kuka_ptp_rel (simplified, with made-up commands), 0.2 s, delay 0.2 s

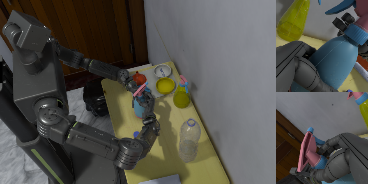R joints 72 36 -121 86 44 46 110, 453 -3 868, -46 89 -1, 89 46 3, 28, tips 13 18 104, 20 58 105, 6 59 105, -8 36 47, -18 35 43. L joints 15 28 -43 86 115 -31 -10, 452 -3 776, -25 -93 -26, -97 25 0, 72, tips 13 5 104, 18 -82 106, 4 -78 105, -10 -80 102, -23 -78 91. Torso joints 693. Base. Camera 316 -849 2083, 9 58 -81, 96 -26 -8

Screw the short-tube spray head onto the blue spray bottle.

R: PTP_REL {A1 -17.13, A2 3.51, A3 17.76, A4 9.23, A5 25.26, A6 -7.12, A7 -34.22}
R: GRIP(12.9)
L: PTP_REL {A1 -1.87, A2 1.26, A3 -2.06, A4 3.79, A5 -3.43, A6 9.83, A7 4.56}
L: GRIP(56.7)
L: SET_ring({ring_x 0.0, ring_y 1.6, ring_z -0.4})
